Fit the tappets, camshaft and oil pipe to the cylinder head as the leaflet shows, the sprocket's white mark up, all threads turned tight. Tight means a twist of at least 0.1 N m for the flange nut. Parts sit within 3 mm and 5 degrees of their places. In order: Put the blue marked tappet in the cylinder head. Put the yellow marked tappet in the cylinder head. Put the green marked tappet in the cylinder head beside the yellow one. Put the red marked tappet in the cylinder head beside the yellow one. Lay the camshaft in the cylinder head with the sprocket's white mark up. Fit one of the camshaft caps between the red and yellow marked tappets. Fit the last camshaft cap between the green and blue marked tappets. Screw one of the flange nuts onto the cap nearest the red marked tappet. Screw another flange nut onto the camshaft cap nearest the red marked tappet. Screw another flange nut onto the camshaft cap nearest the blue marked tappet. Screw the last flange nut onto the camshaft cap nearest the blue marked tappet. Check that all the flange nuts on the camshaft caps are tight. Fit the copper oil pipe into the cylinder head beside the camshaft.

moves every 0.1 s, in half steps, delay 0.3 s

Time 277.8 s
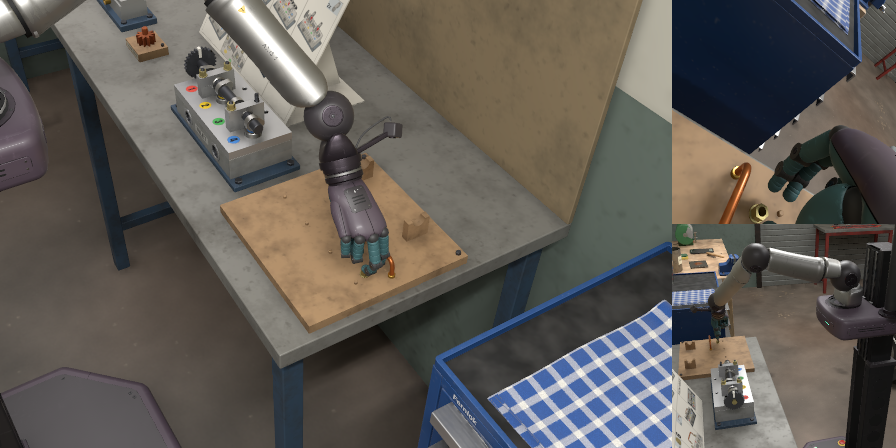C543 R514734479499600501546501411023t515527624i524565626m506566625r490540566l479539559e439625532

hold
hold
hold
hold
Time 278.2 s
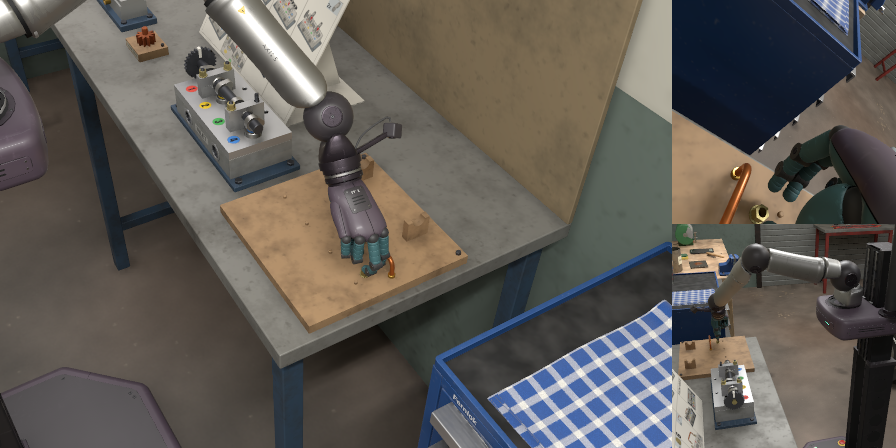C543 R514734479500600500546500411023t515527624i524565626m506566625r490540566l479539559e438625532

R498498501
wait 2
R498514501500498500500
R498528501500494500500
R498538501
R500536500
R500526500
R500514500
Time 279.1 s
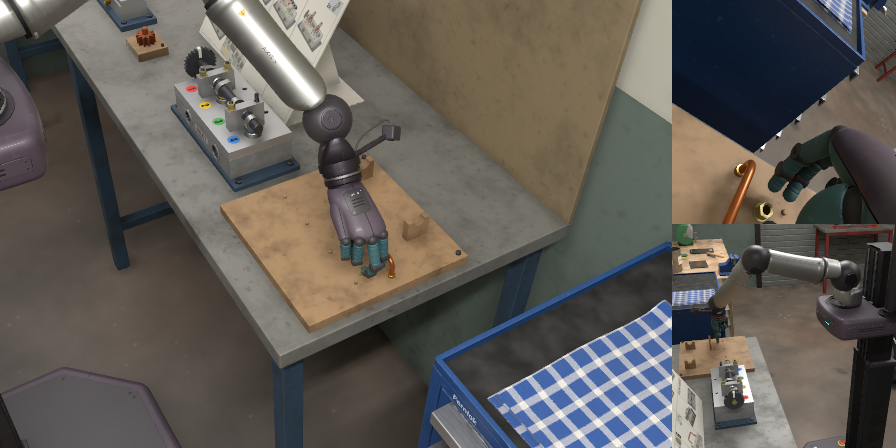C543 R514737479500600500548500412023t515527624i524565626m506566625r490540566l479539559e439626533

R497506499
Rt500506500i500494500m500495500
hold
Rt500505500i499493500m500495500
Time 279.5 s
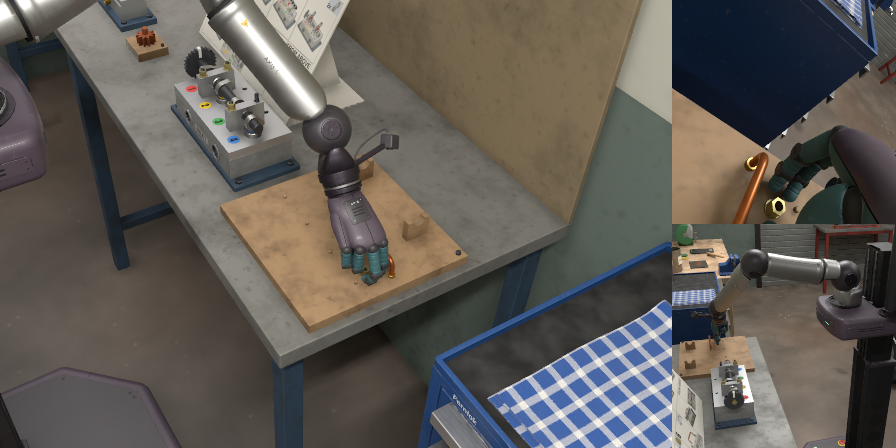C543 R514741479500600500549500413023t515527624i524565626m506566625r490540566l479539559e440630533

Rt500505500i499493499m500495500
Rt500505500i500493499m500495500
Rt500503500i500494500m500495500
Rt500504499i500499500m500499499
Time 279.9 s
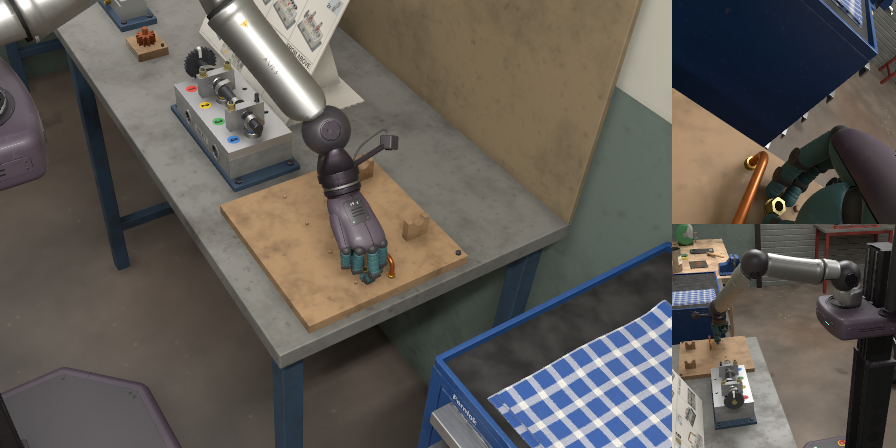C543 R514741479500600500549500413012t515533625i524560626m506561625r490540566l479539559e440630533

Rt500508497i499498499m500497498r500501498l500500498
R499498498t501511496i499497498m500496497r500500497
R499488498r500500497l501500497
R499476498t501510497i499494498m499493498r500500497
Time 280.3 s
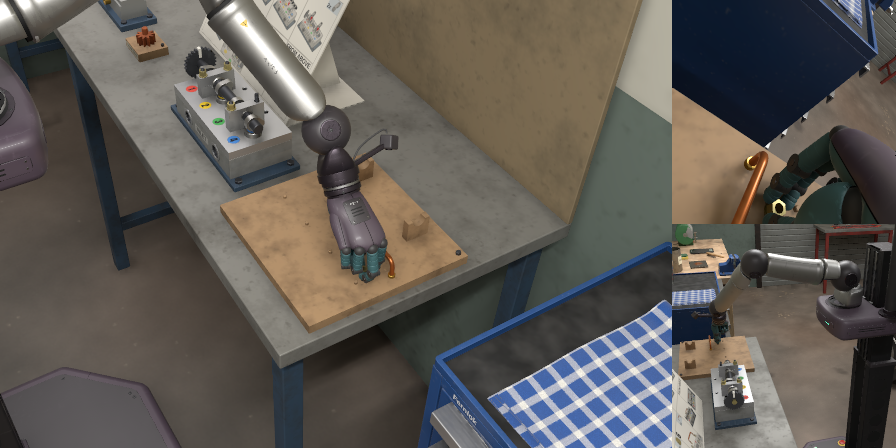C543 R514741479500600500549500413007t515535625i524555626m506558626r490540566l479539559e440630533

R499468498r500500497l501501498
R498466501i498494498r500500497l500500498
R500474500
Rm500495497r500500497l500500498
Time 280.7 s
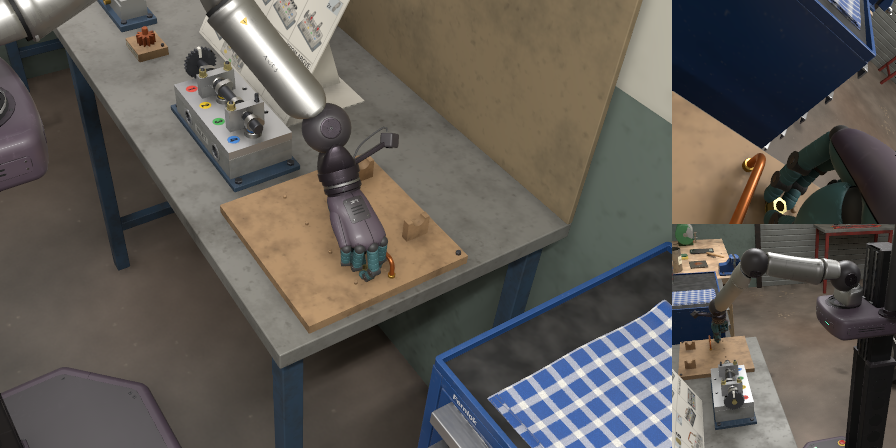C543 R514740479500600500549500413005t516536624i524555626m506558625r490540562l479539556e439629533

hold
Rr500501498l500501498
hold
hold
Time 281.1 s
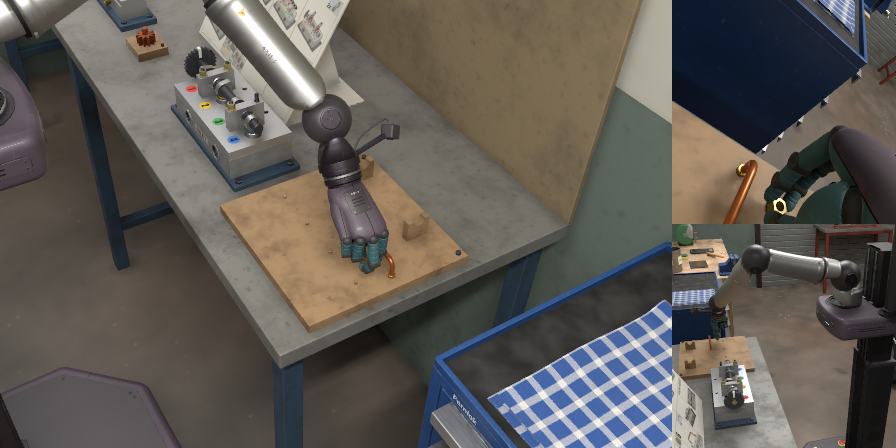C543 R514736479500600500549500413004t516536624i524555626m506557625r490540559l479540554e439626533

R496484500500482500500r499501499l500501499
R496470504500462500500
R488454512500434500500
R483448524500412500500r500501499
R475446539500398500500
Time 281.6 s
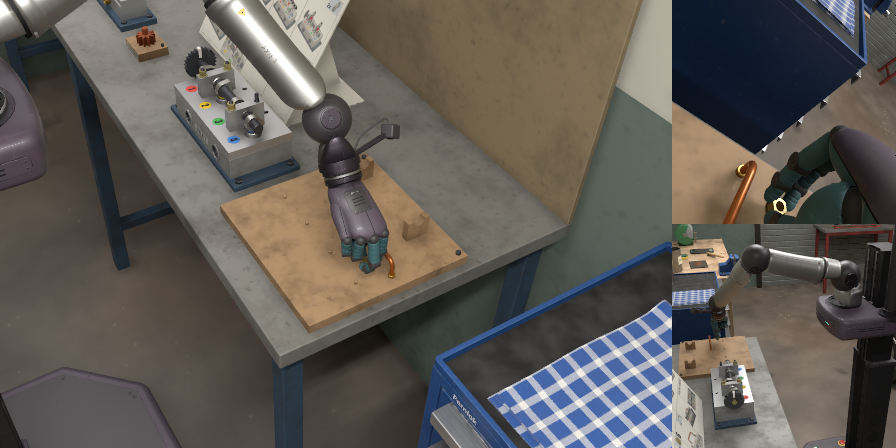C543 R514735479500600500550500413004t516536624i524555626m506557625r490541557l478541552e438625532

R469450551500392500500
R463456561502390499500
R461462566502388499500
R458466572502386499500e491426321
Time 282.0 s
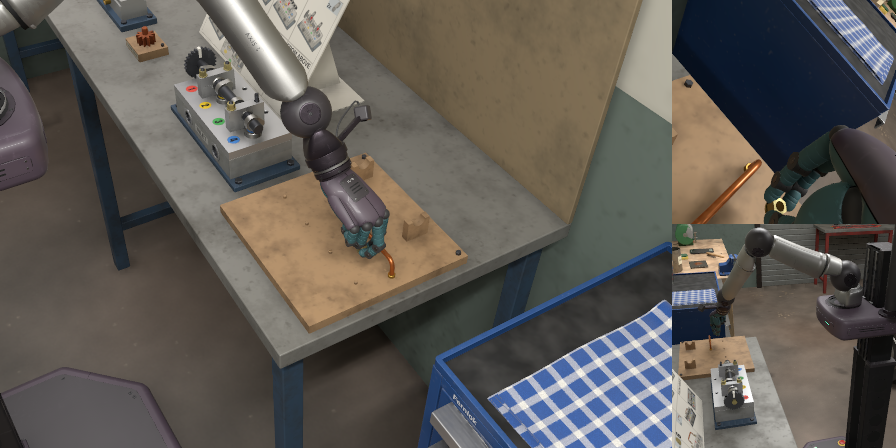C543 R512728482499600500579500439004t516536624i524555626m506557625r490542556l478541551e437610524

R459468574502390499500e489448311
R463472565504404498500e489470325
R469478554504422498500e490490337
R475484544502438499500
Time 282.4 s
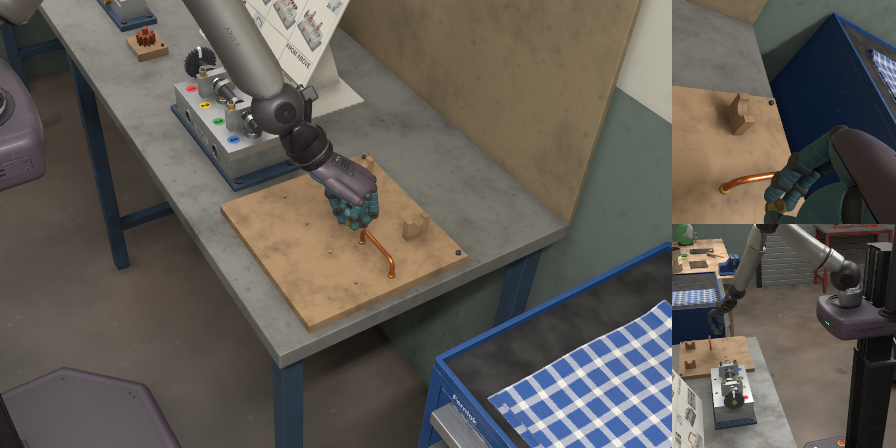C543 R507724490499600499599501485004t515536624i524555626m506557625r490542556l478541551e436595502

R475490539503446501500
R476492537501448502500
R479488535502450499500e480600275
R485482532501450497500e477620297
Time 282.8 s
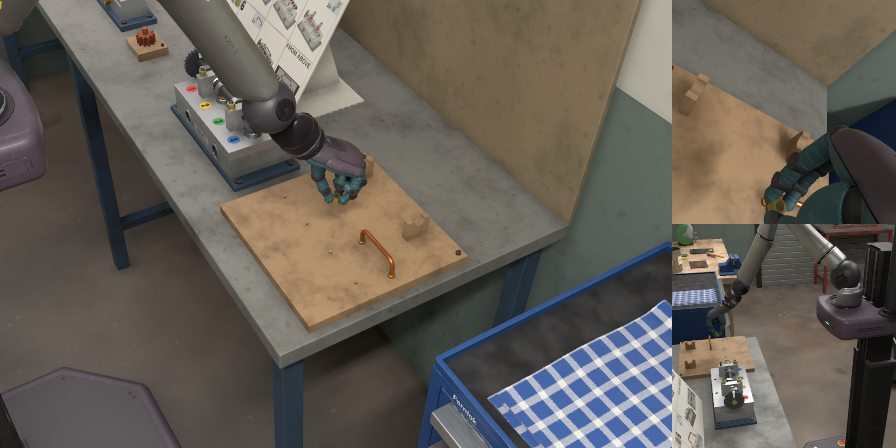C543 R501720501500600499592501538004t515536624i524555626m506557625r490542556l478541551e435591478

R483480533503450496500e478626339
R477484543502442499500
R466482557502424499500
R459480570502408499500
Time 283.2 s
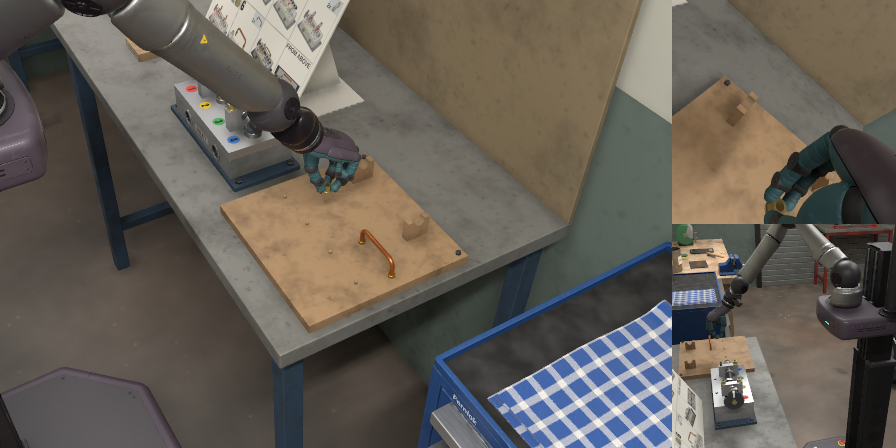C543 R498719507499600499579501562004t515536624i524555626m506557625r490542556l478541551e433602448

R452480580503394501500
R450480583503390501500e532632502
R447480587503386501500e546612533
R447482587503386501500
